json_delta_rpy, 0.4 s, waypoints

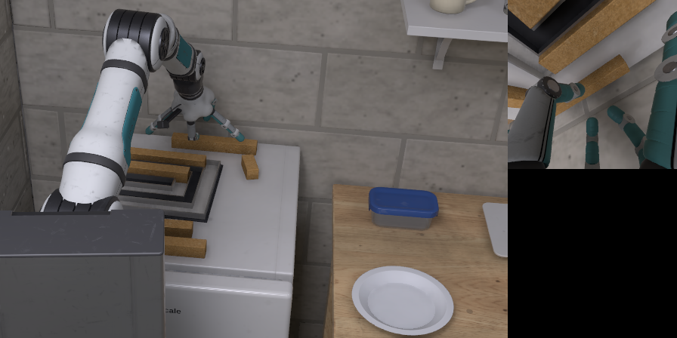R 803 -199 949, 45 -12 -88, 87 -16 47, 44, tips 0 -30 147, 113 -37 129, 18 24 147, -18 24 147, -112 -37 129. Base. Camera -1001 -148 2016, 83 -9 -55, -8 -100 5

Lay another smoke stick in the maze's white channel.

{"arm": {"position": {"x": 31.6, "y": -40.3, "z": -5.4}, "rotation": {"roll": -1.0, "pitch": 0.0, "yaw": 0.0}, "thumb": {"thumb_x": 0.0, "thumb_y": -0.4, "thumb_z": 0.1}, "index": {"index_x": 0.1, "index_y": 0.8, "index_z": 0.0}, "middle": {"middle_x": -0.1, "middle_y": 0.0, "middle_z": 0.0}, "ring": {"ring_x": -0.7, "ring_y": 0.7, "ring_z": -0.2}, "little": {"little_x": -0.1, "little_y": -0.1, "little_z": -0.1}}, "base": {"forward": -0.1, "left": 0.0, "turn_left": 0.0}}
